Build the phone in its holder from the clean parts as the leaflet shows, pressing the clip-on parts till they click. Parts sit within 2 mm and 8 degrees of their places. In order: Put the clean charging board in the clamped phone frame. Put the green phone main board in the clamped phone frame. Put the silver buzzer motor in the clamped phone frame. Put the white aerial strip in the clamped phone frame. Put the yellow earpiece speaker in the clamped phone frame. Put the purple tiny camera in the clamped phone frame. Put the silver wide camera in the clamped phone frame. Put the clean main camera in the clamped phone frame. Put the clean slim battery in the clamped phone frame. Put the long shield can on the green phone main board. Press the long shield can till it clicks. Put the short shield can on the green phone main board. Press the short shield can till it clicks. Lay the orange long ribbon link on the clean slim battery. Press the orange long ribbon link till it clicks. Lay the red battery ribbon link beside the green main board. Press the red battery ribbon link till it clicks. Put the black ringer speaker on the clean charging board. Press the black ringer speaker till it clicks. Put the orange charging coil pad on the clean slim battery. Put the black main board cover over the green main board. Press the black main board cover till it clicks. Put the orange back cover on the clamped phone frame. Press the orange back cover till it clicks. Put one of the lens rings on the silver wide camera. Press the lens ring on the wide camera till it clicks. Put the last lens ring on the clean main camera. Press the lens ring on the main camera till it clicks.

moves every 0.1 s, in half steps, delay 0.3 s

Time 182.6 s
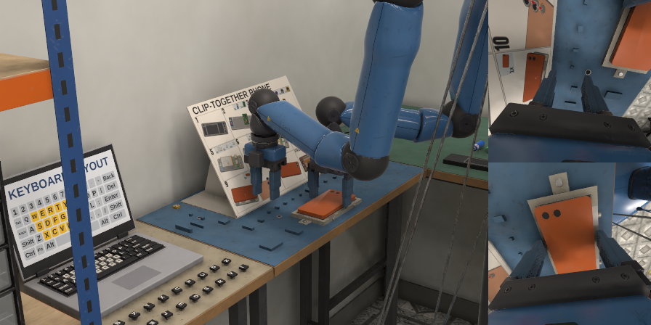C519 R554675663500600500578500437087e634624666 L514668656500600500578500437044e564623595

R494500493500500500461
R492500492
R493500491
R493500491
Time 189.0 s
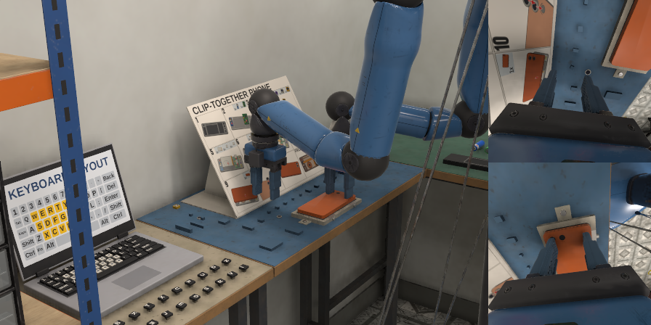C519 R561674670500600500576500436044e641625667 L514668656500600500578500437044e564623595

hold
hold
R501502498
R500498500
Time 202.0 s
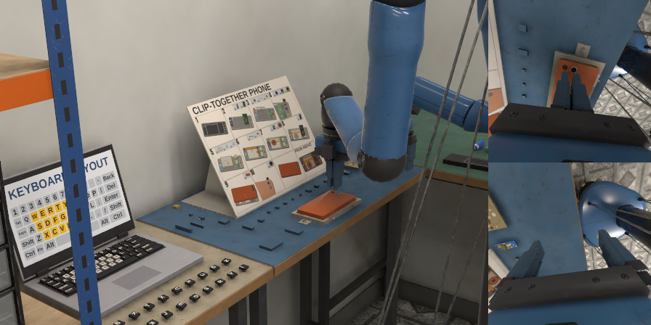C519 R601666700500600500576500435094e662621651 L555667671500600504583502445020e572624592

L397500440514458497500
L397500440517458496500
L397500440517460496500
L397500440517462496500
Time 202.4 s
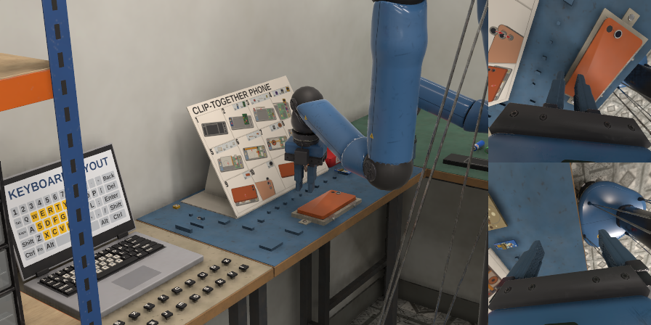C519 R600666700500600500576500435094e662621651 L533666658499599514596505472020e574625583

L395500439518466494500
L394500441518472494500
L393500445517478496500
L390500457515488500500
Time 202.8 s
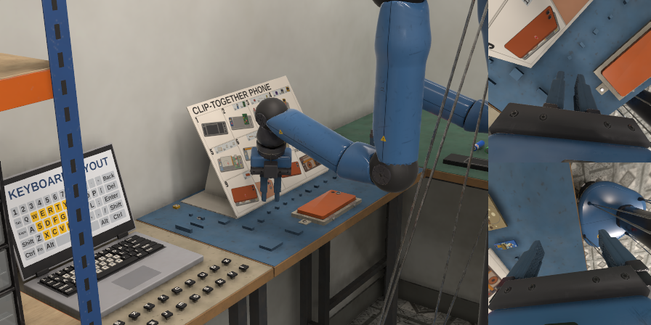C519 R601666700500600500576500435094e662621651 L511666644498596527600502500020e575625582

L388498478514496502500
L401498526514500504500
L419502570512500503500
L443516587510500502500
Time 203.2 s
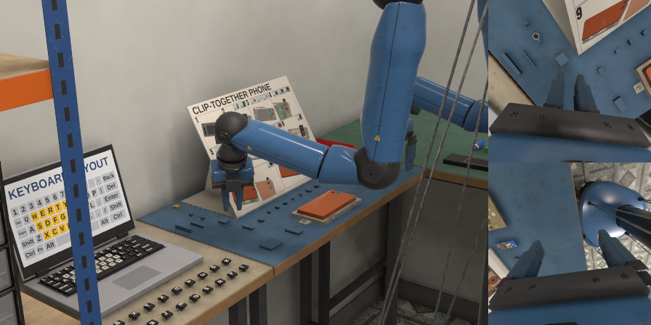C519 R601666700500600500576500435094e662621651 L487666635497592539599499511020e563624586

L458528580507500503500
L479534550506500502500
L494532519506500502500
L501518503
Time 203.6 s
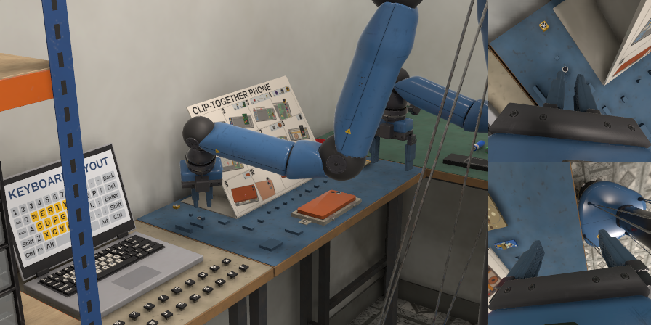C519 R600666700500600500576500435094e662621651 L474669649496589545599499510020e551621592

L503506499
L502500501500500500500
hold
L500500500
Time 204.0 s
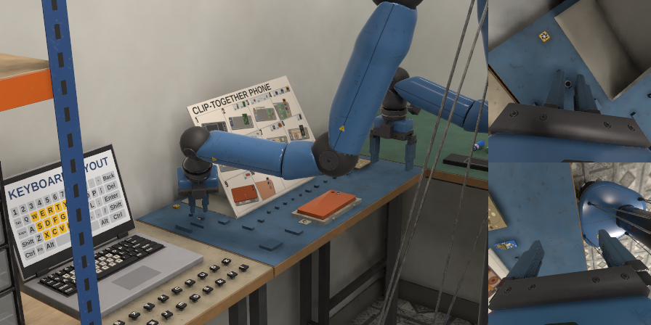C519 R600666700500600500576500435094e662621651 L472674653495588548599500510020e548620594

L500504500
L500508500
L501514503
L500516504
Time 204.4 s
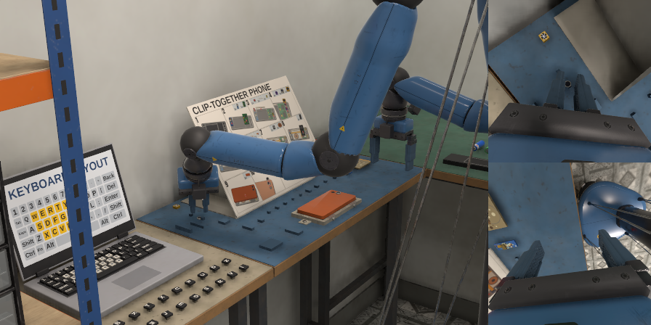C519 R600666700500600500576500435094e662621651 L472674653495588548599500510020e548620594

L500514506
L500510506
hold
L500500500
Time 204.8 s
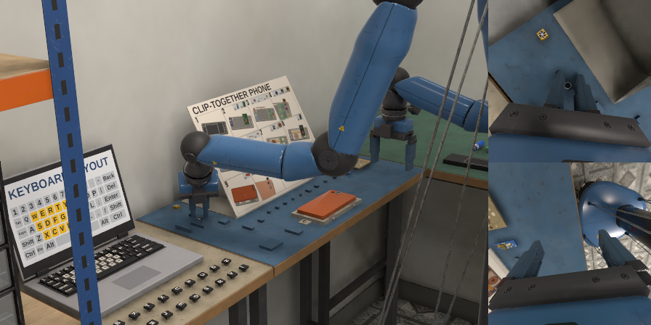C519 R600666700500600500576500435094e662621651 L472677654495588548599500510020e548620594

hold
hold
L500500500500500500490
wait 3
L500500500500500500497
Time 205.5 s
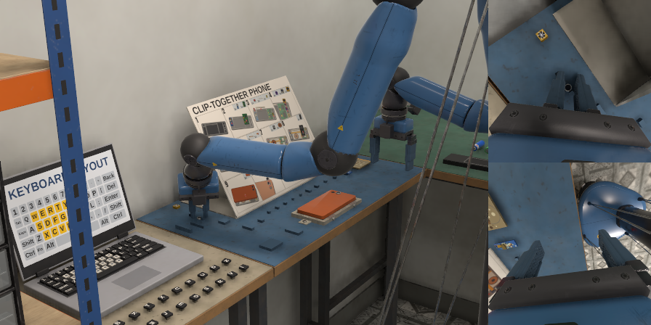C519 R600666700500600500576500435094e662621651 L472678655495588548599500510020e548620594

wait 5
L500496500
L500488500
L501472498
L502452496
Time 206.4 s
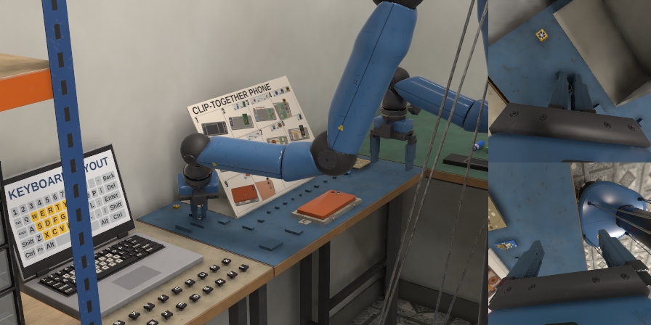C519 R600666700500600500576500435094e662621651 L472678655495588548599500510012e548620594

L504448476
L507458440
L514474413
L528488401
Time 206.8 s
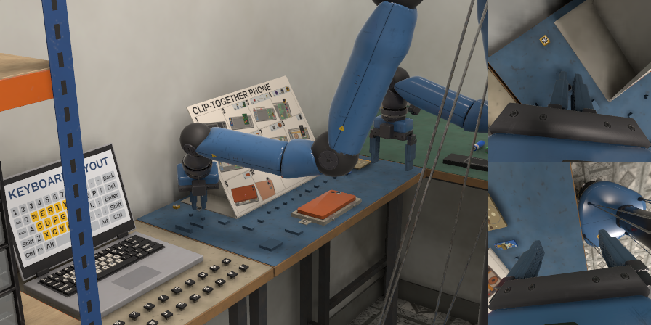C519 R600666700500600500576500435094e662621651 L472669652495588548599500510012e549620593

L554498427
L586502481
L603500528500502500500
L605500554500504500500
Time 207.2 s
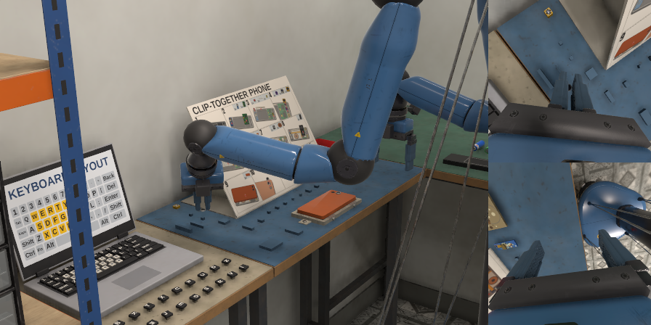C519 R600666700500600500576500435094e662621651 L479666634495588548599500511012e559623586

L601500564500506500500
L599500565501508498500
L600502563501510498500
L599500565501512498500
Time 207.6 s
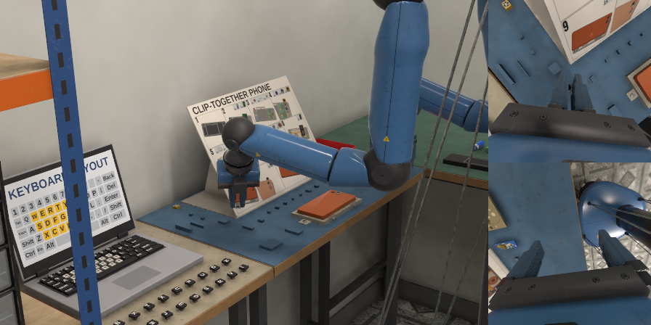C519 R601666700500600500576500435094e662621651 L502666644496588548600501508012e576625582

L601500565500512500500
L602500566500512500500
L601500565503512499500
L599500565501512498500
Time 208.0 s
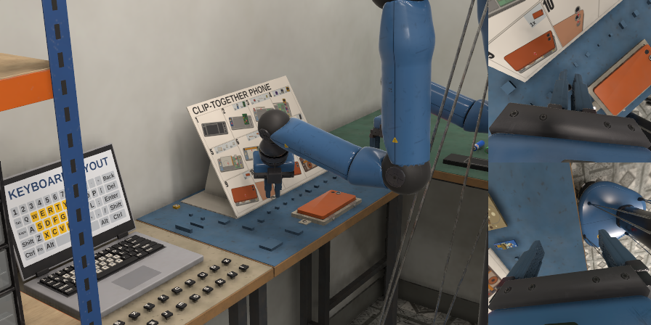C519 R600666700500600500576500435094e662621651 L523666658500588547600500500012e582624576

L596502561501512498500
L588504558501510498500
L575512548501510498500
L559518540503508499500
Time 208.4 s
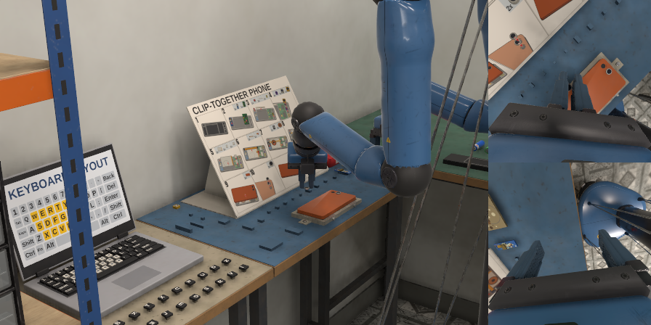C519 R601666700500600500576500435094e662621651 L545666672504588547600500491012e579624573

L539522527501506498500
L517522511500504500500
L503516503
L498512499
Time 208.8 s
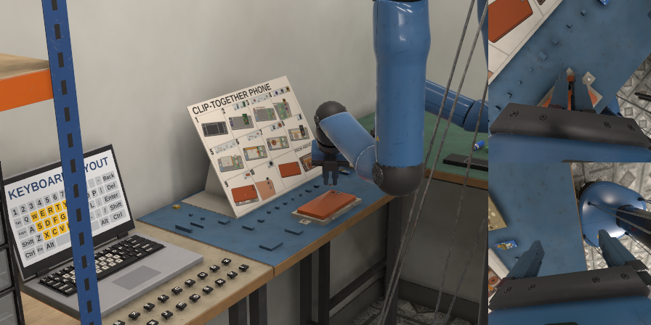C519 R601666700500600500576500435094e662621651 L558669680507588547599500486012e576624576

L498506499
L500504500
hold
L500502500
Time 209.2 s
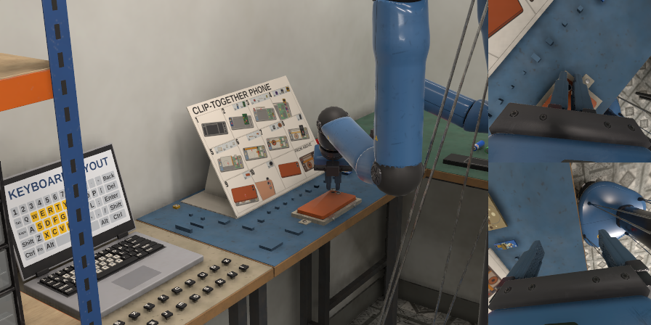C519 R600666700500600500576500435094e662621651 L559672680507588547599500485012e576624576

hold
hold
hold
hold
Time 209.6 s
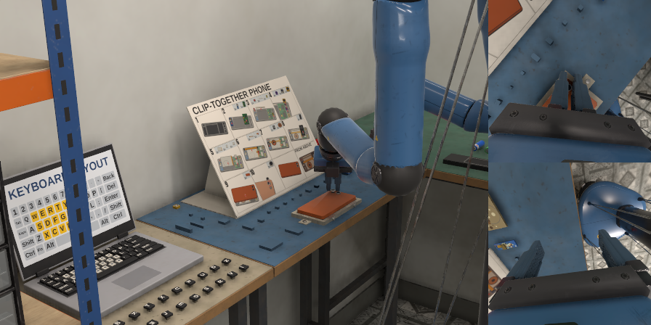C519 R600666700500600500576500435094e662621651 L559673680507588547599500485012e577624576

L500500500500502500500
L500502500
hold
L500502500
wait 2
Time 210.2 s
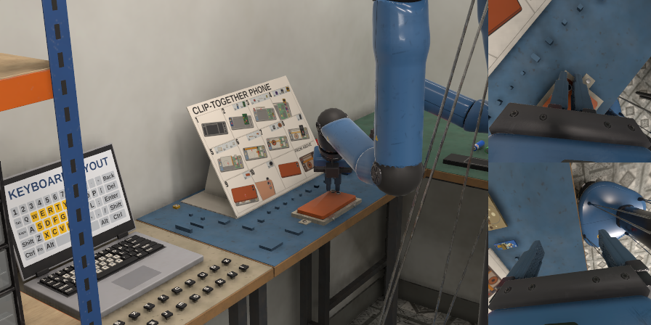C519 R600666700500600500576500435094e662621651 L559673680508588547599500484012e576624576

L500502500500500500505
hold
hold
hold
L500498500
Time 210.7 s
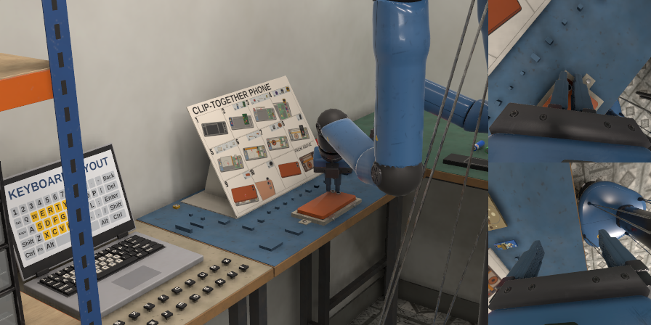C519 R600666700500600500576500435094e662621651 L558673680507588547599500484017e577624576

L500494500
L500492500
L500492500
L501494498491500501483
L500500496477500503500
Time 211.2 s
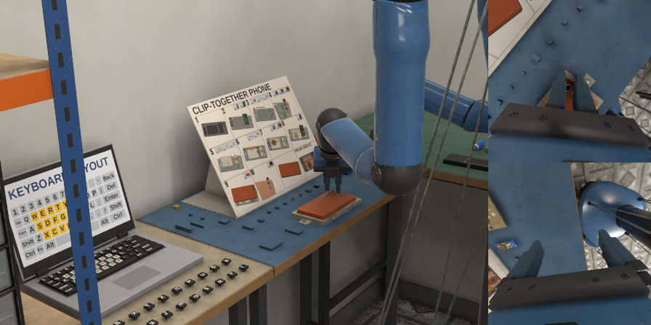C519 R600666700500600500576500435094e662621651 L558672680508588547599500484017e576624576

L495504496463500506500
L492508494451500508500
L492506494449500507500
L494502493456500508500
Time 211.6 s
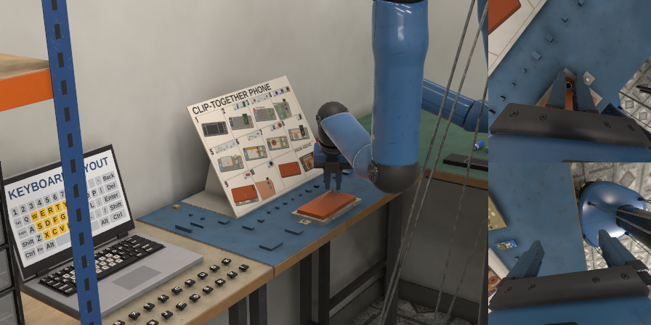C519 R600666700500600500576500435094e662621651 L558672679505594533599500484011e574625583

L498500495469500507500
L500504496486500503500
L501508498
L501510498
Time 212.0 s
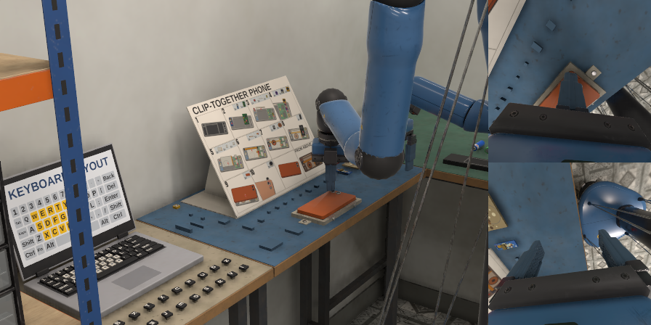C519 R600666700500600500576500435094e662621651 L557673679500600501599500484000e571623599

L500512500
L500516500
L501520498
L501526498
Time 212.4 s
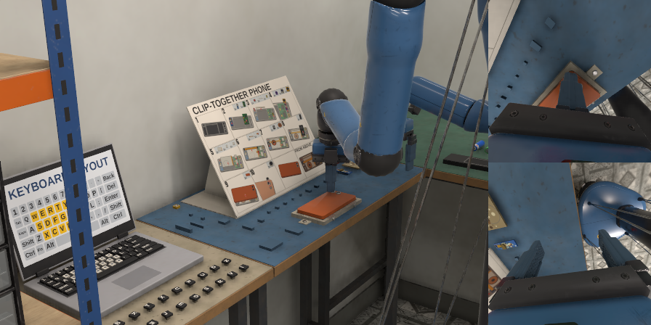C519 R601666700500600500576500435094e662621651 L557674678500600500599500484000e571623600

L501528498
hold
hold
L501514498
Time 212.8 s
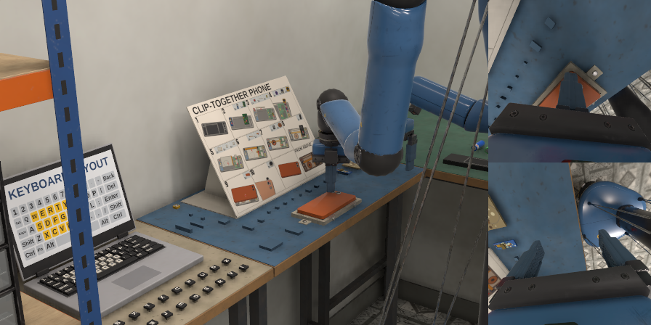C519 R601666699500600500576500435094e662621651 L557674678499600500599501484000e571623600

L501500498
L501488498
L500472500503500499540
L500444496504500500540
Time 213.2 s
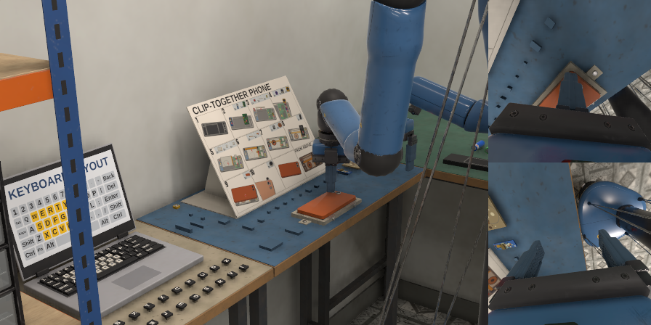C519 R601666700500600500576500435094e662621651 L557674678500600499599500484000e571623600

L501426487504500502540
L498436458502500501540
L494458426502500501540
L493482413504500502540
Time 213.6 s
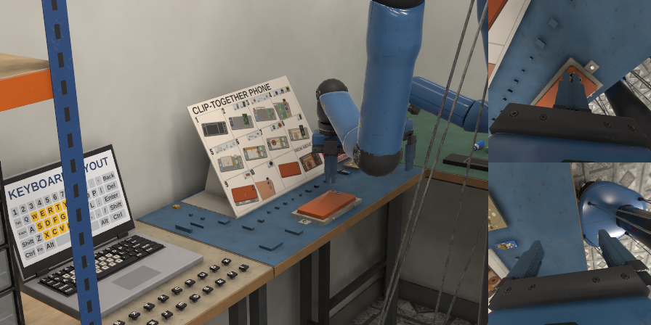C519 R601666700500600500576500435094e662621651 L557663677500600502599501484018e571623600

L496502416504500502540
L498514443502500501533
L498518473
L499514493
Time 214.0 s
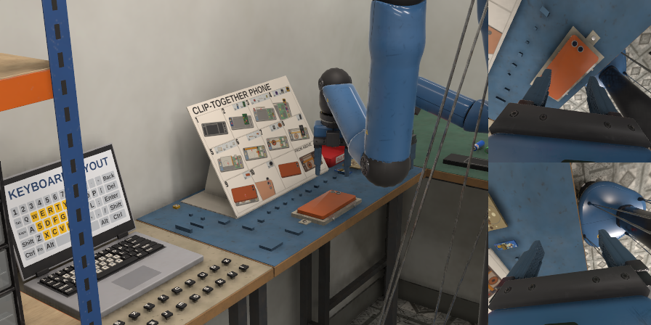C519 R600666700500600500576500435094e662621651 L556658660499600505599502484075e574625584

hold
hold
hold
hold
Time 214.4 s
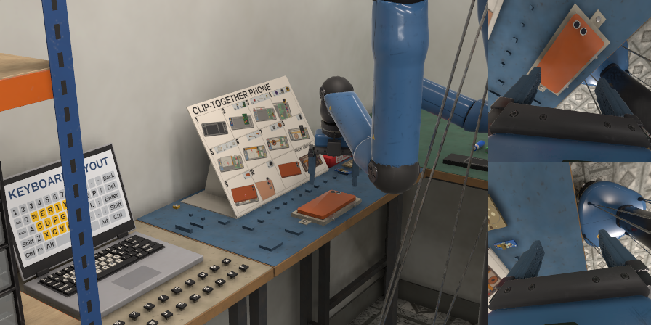C519 R601666700500600500576500435094e662621651 L555661657499600505599502484094e575624579

hold
hold
hold
hold
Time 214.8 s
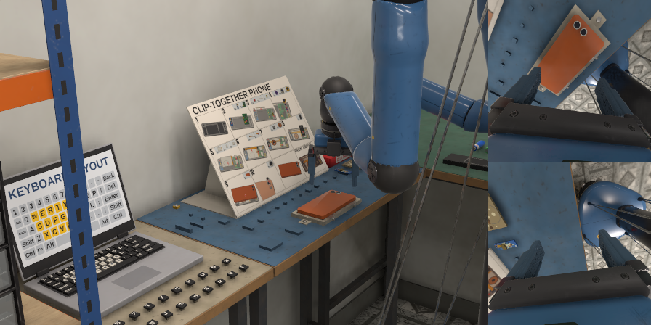C519 R600666700500600500576500435094e662621651 L555661657499600505599502484094e575624580

hold
hold
hold
hold
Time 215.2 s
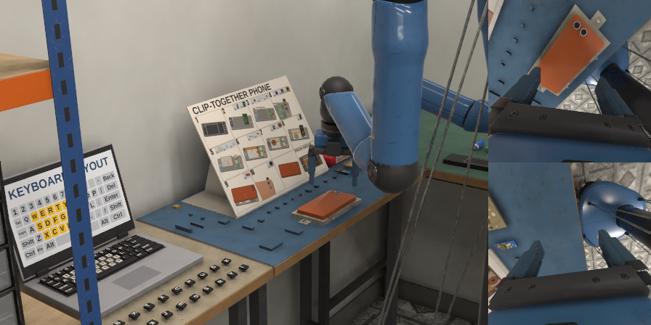C519 R600666700500600500576500435094e662621651 L555661657499600505599502484094e575624580

hold
hold
hold
hold
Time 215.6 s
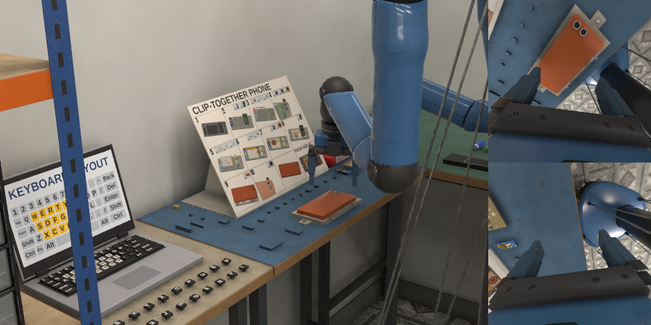C519 R600666700500600500576500435094e662621651 L555661657499600505599502484094e575624580

hold
hold
hold
hold
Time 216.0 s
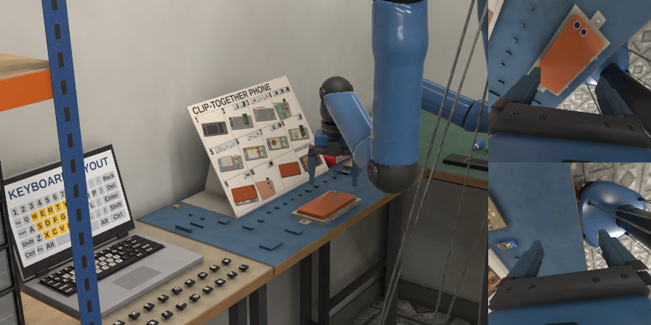C519 R600666700500600500576500435094e662621651 L555661657499600505599502484094e575624580

done
